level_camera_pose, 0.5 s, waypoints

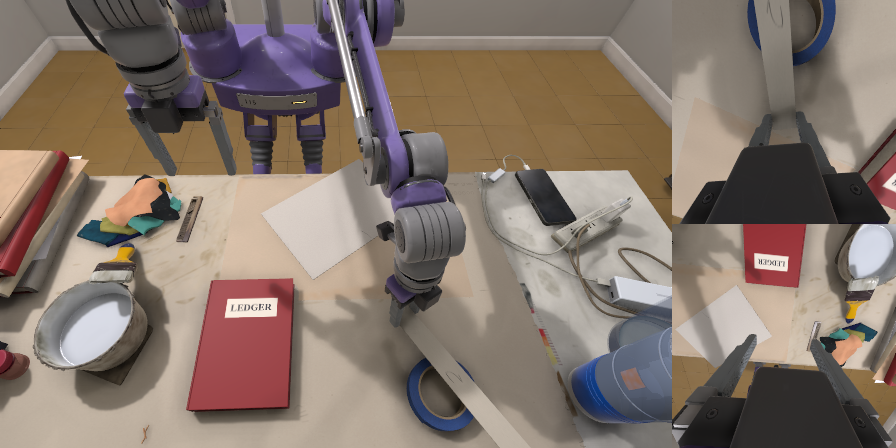R -201 370 355, 0 100 0, -100 0 -3, 80. L 131 578 202, 6 99 -8, -84 0 -55, 35. Camera 629, 1 83 56, 100 -1 0
R450592339500600500400500497080 L533645300506599492416500445035

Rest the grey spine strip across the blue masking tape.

L528649296506599492419500441025
